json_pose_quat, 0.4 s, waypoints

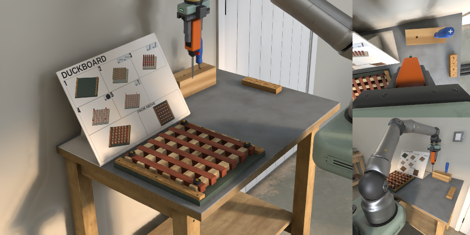R 683 10 247, 5 0 -100, -9 -100 0, 42. Base. Camera -463 1446 897, 58 -67 -46, -77 -64 -4
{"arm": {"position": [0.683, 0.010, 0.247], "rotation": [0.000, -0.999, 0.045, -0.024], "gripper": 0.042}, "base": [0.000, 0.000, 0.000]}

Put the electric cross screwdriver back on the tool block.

{"arm": {"position": [0.753, -0.030, 0.240], "rotation": [0.001, -0.998, 0.052, -0.032], "gripper": 0.032}}
